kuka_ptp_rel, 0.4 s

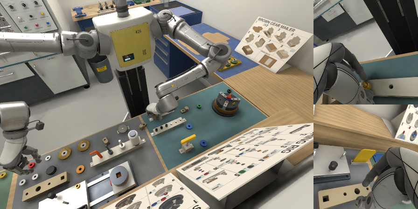R joints 48 112 -68 106 -112 49 -108, 474 -614 169, 0 1 -100, 71 -70 0, 10, tips 16 33 135, 17 71 136, 7 47 81, -11 43 71. L joints 75 31 -87 111 110 -60 -70, 405 -34 14, -1 0 -100, 89 45 0, 11, tips 17 -32 123, 18 -70 124, 7 -47 80, -11 -43 71. Torso joints 769. Camera 897 -240 732, -60 27 -75, 47 88 -6

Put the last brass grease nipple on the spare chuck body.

R: PTP_REL {A1 0.01, A2 -0.06, A3 0.01, A4 -0.07, A5 0.01, A6 0.03, A7 -0.04}
R: GRIP(10.6)
L: PTP_REL {A1 -0.15, A2 -0.12, A3 -0.02, A4 -0.38, A5 -0.01, A6 -0.09, A7 -0.28}
L: GRIP(8.8)
L: SET_thumb({thumb_x -0.2, thumb_y -2.3, thumb_z -0.4})
L: SET_index({index_x -0.9, index_y 0.7, index_z -0.1})
